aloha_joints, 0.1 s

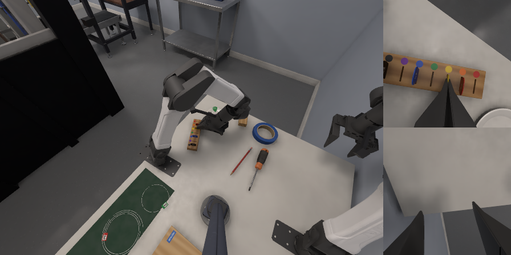R joints 0 24 74 81 89 1, 397 -297 127, 2 1 -100, 1 100 1, 75. L joints 36 22 108 73 105 -31, 278 225 38, -15 43 -89, 94 34 0, 0. Camera -98 37 635, 49 29 -82, 51 -86 0
[0.624, 0.388, 1.883, 1.271, 1.831, -0.549, 0.01, 0.001, 0.411, 1.300, 1.410, 1.561, 0.014, 1.00]

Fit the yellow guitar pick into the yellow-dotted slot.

[0.624, 0.388, 1.883, 1.271, 1.831, -0.549, 0.18, 0.001, 0.411, 1.300, 1.410, 1.561, 0.014, 1.00]
